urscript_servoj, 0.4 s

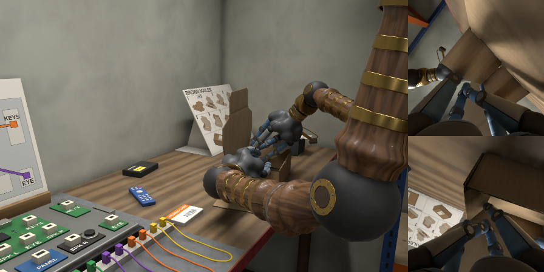R joints -67 24 88 100 1 -68 -115, 747 -216 76, 64 12 -76, 0 99 16, 0, tips 0 28 160, 32 5 190, -1 38 191, -39 4 191. L joints 73 10 -92 80 99 -47 -97, 640 -63 71, 41 -90 -13, -6 12 -99, 0, tips 0 -28 161, 34 -3 190, -1 -36 190, -32 -3 190. Torso joints 446. Base. Camera -68 725 401, 75 -62 -22, -63 -78 1
servoj([-1.1772, 0.4123, 1.5432, 1.7507, 0.0106, -1.1784, -2.0017]) # right
rq_move(255) # right
set_thumb([0.000, 0.028, 0.160]) # right
set_index([0.032, 0.005, 0.190]) # right
set_middle([-0.001, 0.038, 0.191]) # right
set_ring([-0.039, 0.004, 0.191]) # right
servoj([1.2723, 0.1730, -1.6054, 1.3920, 1.7290, -0.8276, -1.6896]) # left
rq_move(255) # left
set_thumb([0.000, -0.028, 0.161]) # left
set_index([0.034, -0.003, 0.190]) # left
set_middle([-0.001, -0.036, 0.190]) # left
set_ring([-0.032, -0.003, 0.190]) # left
set_torso([0.446])
set_base([0.000, 0.000, 0.0000])

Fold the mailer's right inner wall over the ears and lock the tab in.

servoj([-1.1785, 0.4142, 1.5725, 1.7514, 0.0757, -1.1662, -2.0155]) # right
set_thumb([0.000, 0.030, 0.158]) # right
set_index([0.033, 0.005, 0.190]) # right
set_middle([-0.001, 0.033, 0.190]) # right
set_ring([-0.019, 0.001, 0.186]) # right
servoj([1.2089, 0.1589, -1.5311, 1.3188, 1.8154, -0.8754, -1.8135]) # left
set_thumb([0.000, -0.030, 0.159]) # left
set_index([0.037, 0.014, 0.190]) # left
set_middle([-0.001, -0.034, 0.190]) # left
set_ring([-0.037, 0.022, 0.187]) # left
set_torso([0.443])
set_base([0.000, 0.000, -0.0003])
